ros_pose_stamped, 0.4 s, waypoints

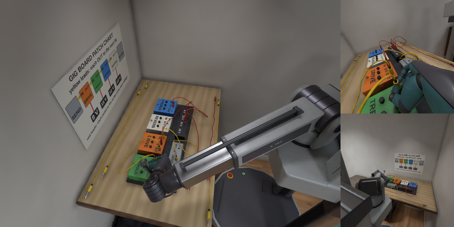R 612 216 80, 67 -38 -64, -53 -85 -5, 0, tips 20 36 104, 20 58 102, 7 33 70, -7 29 64, -17 31 57. Base. Camera 368 641 902, 25 -65 -72, -94 -34 -1
pose: {position: {x: 0.6123, y: 0.2157, z: 0.0803}, orientation: {x: 0.868, y: -0.261, z: 0.413, w: 0.093}}
gripper: {position: 0.0000}
thumb: {thumb_x: 0.0201, thumb_y: 0.0356, thumb_z: 0.1041}
index: {index_x: 0.0199, index_y: 0.0576, index_z: 0.1023}
middle: {middle_x: 0.0070, middle_y: 0.0327, middle_z: 0.0699}
ring: {ring_x: -0.0075, ring_y: 0.0288, ring_z: 0.0638}
little: {little_x: -0.0173, little_y: 0.0308, little_z: 0.0565}
base: {forward: 0.0000, left: 0.0000, turn_left: 0.000}

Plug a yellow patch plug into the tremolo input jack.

pose: {position: {x: 0.6141, y: 0.2164, z: 0.0663}, orientation: {x: 0.868, y: -0.261, z: 0.412, w: 0.094}}
thumb: {thumb_x: 0.0202, thumb_y: 0.0547, thumb_z: 0.0920}
index: {index_x: 0.0224, index_y: 0.0412, index_z: 0.0919}
middle: {middle_x: 0.0070, middle_y: 0.0328, middle_z: 0.0704}
ring: {ring_x: -0.0078, ring_y: 0.0290, ring_z: 0.0628}
little: {little_x: -0.0161, little_y: 0.0308, little_z: 0.0565}
base: {forward: 0.0003, left: 0.0002, turn_left: 0.000}
